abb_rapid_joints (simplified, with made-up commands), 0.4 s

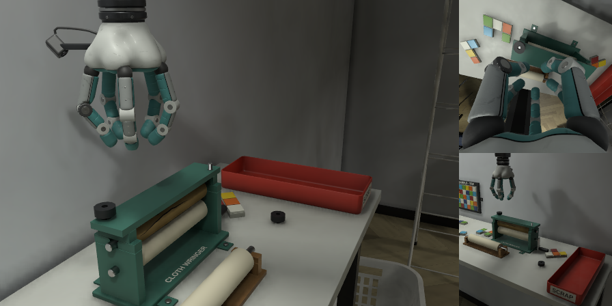R joints -6 44 76 0 60 133, 702 66 245, 0 0 -100, -61 -79 0, 44, tips 0 -30 147, 28 -9 146, 18 24 147, -18 24 147, -28 -9 147. Torso joints 793. Camera 327 531 409, 41 -85 -32, -90 -44 0
MoveAbsJ [-5.8,44.2,75.8,-0.1,60.1,133.4], v10, fine, tool0;
g_MoveTo 43.5;
Set_thumb [0.0,-29.8,146.8];
Set_index [28.1,-9.5,146.1];
Set_middle [17.6,23.8,146.6];
Set_ring [-17.7,24.0,146.9];
Set_little [-27.8,-8.8,146.6];
Set_torso [793.4];

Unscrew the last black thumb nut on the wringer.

MoveAbsJ [-9.6,51.6,69.2,-0.2,59.2,168.6], v200, fine, tool0;
g_MoveTo 43.7;
Set_index [28.2,-9.4,146.1];
Set_middle [17.8,23.9,146.7];
Set_ring [-17.5,23.9,147.0];
Set_little [-27.9,-9.0,145.8];
